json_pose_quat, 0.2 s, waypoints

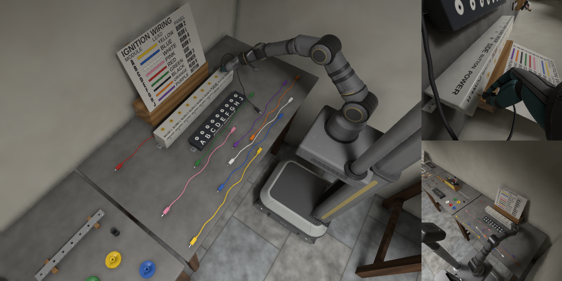R 692 13 958, 72 -18 -67, 25 97 1, 0, tips 5 32 103, 13 49 105, 5 38 53. Base. Camera 159 859 1873, 30 -43 -85, -81 -59 1
{"arm": {"position": [0.692, 0.013, 0.958], "rotation": [0.402, 0.119, 0.906, -0.047], "gripper": 0.000, "thumb": [0.005, 0.032, 0.103], "index": [0.013, 0.049, 0.105], "middle": [0.005, 0.038, 0.053]}, "base": [0.000, 0.000, 0.000]}

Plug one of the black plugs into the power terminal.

{"arm": {"position": [0.691, 0.012, 0.946], "rotation": [0.398, 0.118, 0.909, -0.049], "thumb": [0.016, 0.055, 0.093], "index": [0.018, 0.026, 0.094]}}
